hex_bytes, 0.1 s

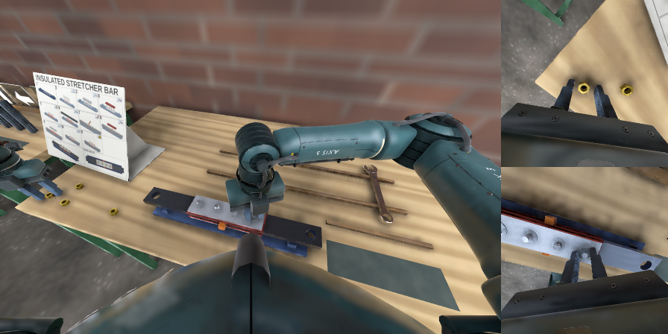R 8 374 202, -1 100 0, 97 0 26, 21. L -643 440 309, 0 100 1, 95 0 31, 38. Base. Head 0 46. Camera 454, 0 72 70, 100 0 0

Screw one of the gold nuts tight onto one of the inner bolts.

800800800800800800FC7800800800800800800FDE800800800800800
